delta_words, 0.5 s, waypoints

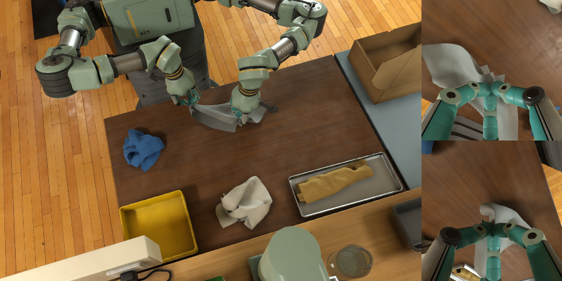R -143 999 606, 18 98 -6, 72 -9 68, 1, tips 0 -7 145, 5 7 145, -6 7 145. L 27 1010 545, -12 99 -6, -2 -6 -100, 1, tips 0 8 145, 5 -7 145, -7 -7 146. Base. Camera 1953, -7 91 42, 100 7 0

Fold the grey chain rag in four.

R right 13 up 44 away 4 tipnear 4 ccw 7 close 1t500511494i496494498m504494498 L right 16 up 43 away 5 cw 1 close 1t500488493i497505497m505506496 B500499500
